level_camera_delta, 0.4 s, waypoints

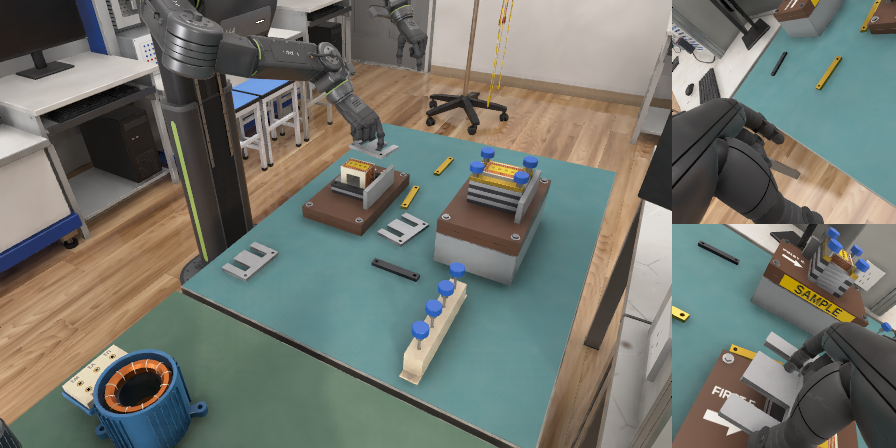R 57 495 1007, 11 99 12, 74 0 -68, 40, tips 12 3 104, 12 73 105, 5 38 53, -9 36 47, -18 35 43. L 193 435 1370, 0 100 0, -59 0 81, 47, tips 13 1 104, 13 -80 105, 5 -37 62, -8 -34 55, -18 -32 50. Base. Camera 617, -2 58 81, 100 3 0

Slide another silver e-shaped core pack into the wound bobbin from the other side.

R419504407500483500485t502539492i505464491m500500500r500500500l500500500 L500500500500500500499t500500500i499500500m500500500r500500500l500500500 B500500500
